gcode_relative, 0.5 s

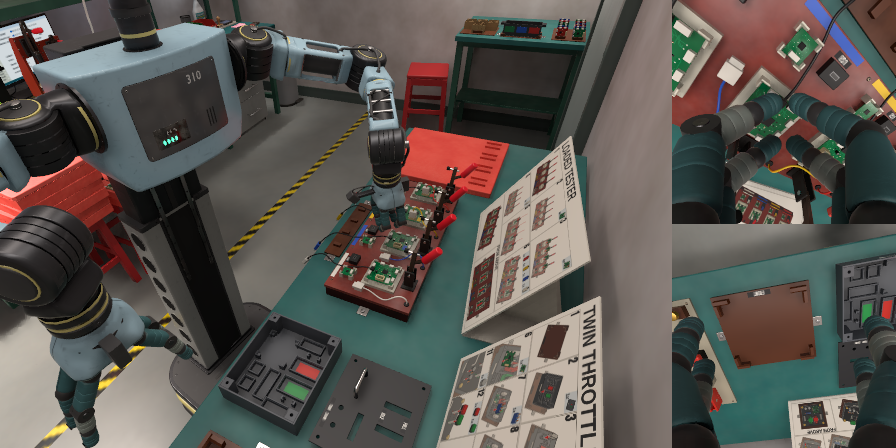R 418 -359 258, 0 0 -100, 0 100 0, 112, tips 19 -66 131, 19 66 131, -19 66 131, -19 -66 131. L 440 239 108, -2 14 -99, -78 62 10, 4, tips 19 11 130, 19 -9 129, -19 -10 129, -19 9 129. Base. Camera 787 -400 707, -48 60 -64, 81 59 -5

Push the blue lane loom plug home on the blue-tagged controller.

T2 G91 G1 X8.8 Y-22.4 Z0.4 A-7.5 B4.6 C-18.7 S10.3
